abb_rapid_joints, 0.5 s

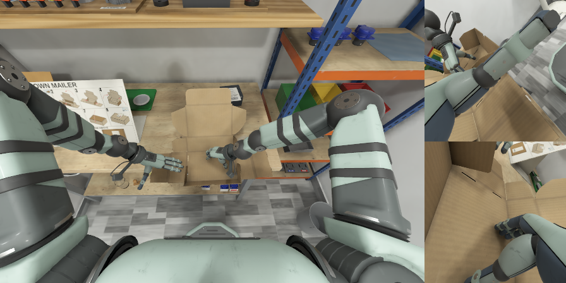R joints 107 19 38 112 9 16 -69, 431 -21 915, 0 -1 -100, 51 86 -1, 81, tips 13 -9 104, 18 88 105, 3 88 105, -10 89 102. L joints 133 18 -15 122 -33 -17 -103, 365 212 966, 0 6 -100, -5 100 6, 81, tips 103 -1 27, 23 -121 81, 4 -129 85, -15 -121 81. Torso joints 823. Base. Head 0 56. Camera 121 0 1544, 56 0 -83, 0 -100 0
T_ROB_R: MoveAbsJ [107.2,19.3,38.5,112.5,8.8,15.8,-68.8], vmax, fine, tool0;
T_ROB_R: g_MoveTo 80.6;
T_ROB_R: Set_thumb [13.1,-9.1,103.5];
T_ROB_R: Set_index [17.9,87.8,104.7];
T_ROB_R: Set_middle [2.9,88.1,105.1];
T_ROB_R: Set_ring [-10.2,89.5,101.9];
T_ROB_L: MoveAbsJ [132.6,17.7,-15.3,122.2,-33.0,-17.5,-102.7], vmax, fine, tool0;
T_ROB_L: g_MoveTo 80.6;
T_ROB_L: Set_thumb [102.6,-1.1,26.6];
T_ROB_L: Set_index [22.8,-121.0,81.2];
T_ROB_L: Set_middle [3.9,-129.1,85.4];
T_ROB_L: Set_ring [-15.1,-121.5,81.5];
Set_torso [822.6];
Set_base [0.0,0.0,0.0];
Set_head [0.0,56.0];

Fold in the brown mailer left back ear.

T_ROB_R: MoveAbsJ [106.7,17.9,38.5,110.7,10.4,14.4,-67.5], vmax, fine, tool0;
T_ROB_R: Set_thumb [13.0,-9.2,103.5];
T_ROB_R: Set_index [17.5,88.0,104.7];
T_ROB_R: Set_middle [0.8,96.2,105.1];
T_ROB_R: Set_ring [-10.2,89.3,101.9];
T_ROB_L: MoveAbsJ [131.5,17.3,-16.3,98.1,-30.6,-36.8,-94.3], vmax, fine, tool0;
T_ROB_L: Set_thumb [102.8,-0.6,26.5];
T_ROB_L: Set_index [22.0,-120.7,80.8];
T_ROB_L: Set_middle [4.0,-129.4,85.1];
T_ROB_L: Set_ring [-15.2,-121.4,81.6];
Set_base [-0.1,0.0,0.0];
